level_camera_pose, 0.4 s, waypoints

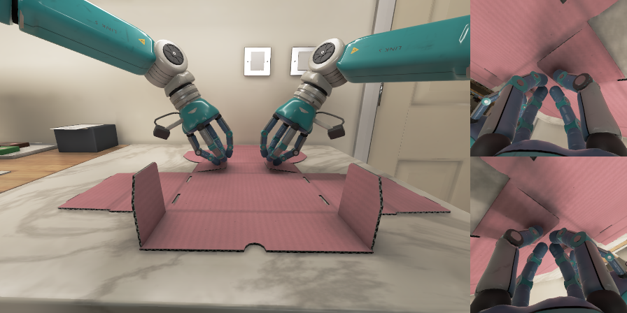R 77 109 421, -52 86 1, -86 -52 2, 16, tips 0 -19 126, 11 0 123, 0 10 123, -11 0 123. L -27 110 424, 52 86 0, -86 52 1, 15, tips 0 17 126, 11 0 124, 0 -11 123, -11 0 123. Base. Head 6 15. Camera 143, 0 26 97, 100 0 0
R519527355448586501414448502016t500500500i500500500m500500500r500500500 L493527356552586500414552501015t500500500i500500500m500500500r500500500 B500500500 E500500

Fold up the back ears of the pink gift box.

R520519355443582501418443502012t500505498r501500501 L492519356557582499418557502012t500497499
